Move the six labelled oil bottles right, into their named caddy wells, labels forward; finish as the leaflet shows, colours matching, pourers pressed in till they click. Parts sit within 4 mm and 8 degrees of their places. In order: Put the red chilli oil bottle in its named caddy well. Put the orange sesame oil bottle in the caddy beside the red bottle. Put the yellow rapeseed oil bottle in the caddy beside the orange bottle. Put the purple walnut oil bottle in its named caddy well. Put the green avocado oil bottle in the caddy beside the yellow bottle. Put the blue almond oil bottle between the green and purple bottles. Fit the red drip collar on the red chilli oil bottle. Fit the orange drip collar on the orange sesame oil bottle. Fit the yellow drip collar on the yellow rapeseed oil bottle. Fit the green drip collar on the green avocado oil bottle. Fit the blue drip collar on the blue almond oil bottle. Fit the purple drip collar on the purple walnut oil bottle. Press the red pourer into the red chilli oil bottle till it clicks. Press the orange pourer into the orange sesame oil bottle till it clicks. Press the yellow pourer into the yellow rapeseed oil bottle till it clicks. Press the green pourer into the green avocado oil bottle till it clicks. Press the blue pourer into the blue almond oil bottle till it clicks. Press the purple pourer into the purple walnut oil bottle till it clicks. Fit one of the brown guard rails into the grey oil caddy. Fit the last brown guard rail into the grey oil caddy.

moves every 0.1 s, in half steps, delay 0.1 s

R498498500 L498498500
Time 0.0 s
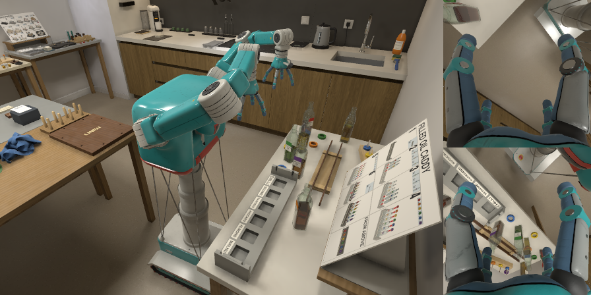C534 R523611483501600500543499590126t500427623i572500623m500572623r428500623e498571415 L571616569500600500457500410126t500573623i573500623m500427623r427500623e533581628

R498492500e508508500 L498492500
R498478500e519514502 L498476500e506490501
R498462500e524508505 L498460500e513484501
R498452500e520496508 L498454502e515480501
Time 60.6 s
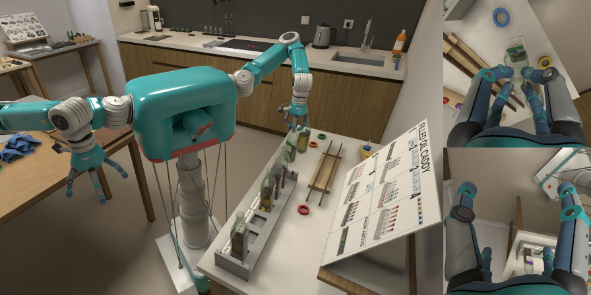C534 R413618385501600500587499550126t500427623i572500623m500572623r428500623e347579412 L581646505500600500408500540019t500516623i515500623m500484623r483500623e581572575

L498474501
L495452497500502500500t500486492i479500488m500520488r522500488
L486434489t500485491i477500486m500522486r524500486
L466426471500508500500t500483490i474500484m500525484r526500484
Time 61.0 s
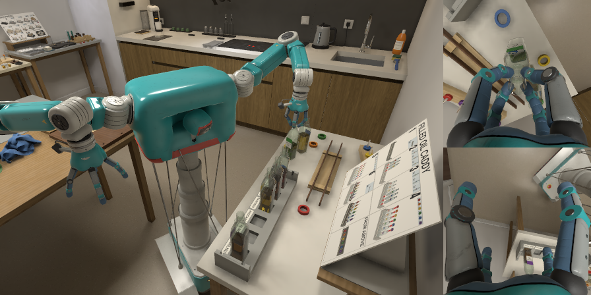C534 R413618385501600500587499550126t500427623i572500623m500572623r428500623e347579412 L580637503500600500408500540018t500516623i515500623m500484623r484500623e580572575

L445426452500514500500
R500498500 L427436433502522499500
L416446422502530499500e572524369
L410460418500536500500e558520347
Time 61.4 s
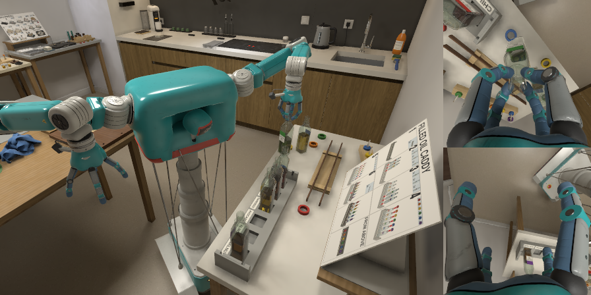C534 R413618385501600500587499550126t500427623i572500623m500572623r428500623e347579412 L565624490501600500416500555018t500516623i515500623m500484623r484500623e592577556

L408470415500540500500e541514335
L408486415501540502500e519512330
L411496413500542500500e496510333
L413504406498542501500e478514340
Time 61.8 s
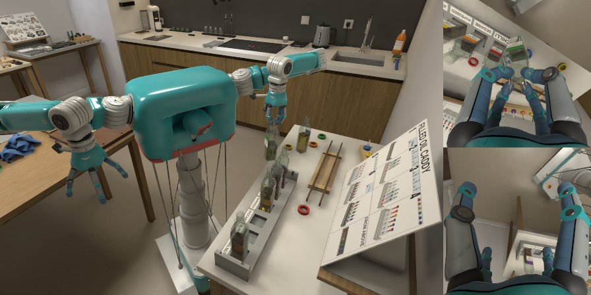C534 R413618385501600500587499550126t500427623i572500623m500572623r428500623e347579412 L545620471501600500436500577018t500516623i515500623m500484623r484500623e597579520

L418510402498542501500e464514354
L422512401498542501500e451516367
L427510397498542501500e441516380
L433510392498542501500e433514392
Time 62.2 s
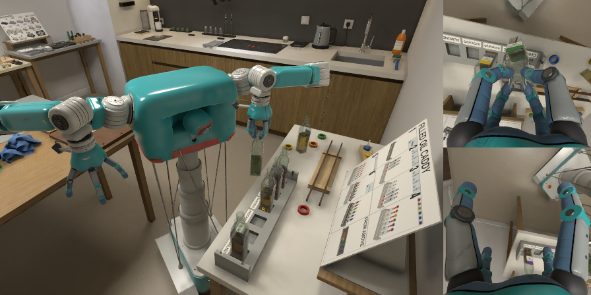C534 R413618385501600500587499550126t500427623i572500623m500572623r428500623e347579412 L528624449500600500463500593018t500516623i515500623m500484623r484500623e586583490

L443510389498540501500
L460514388498538501500
L483518390497532500500
L509524400497524500500
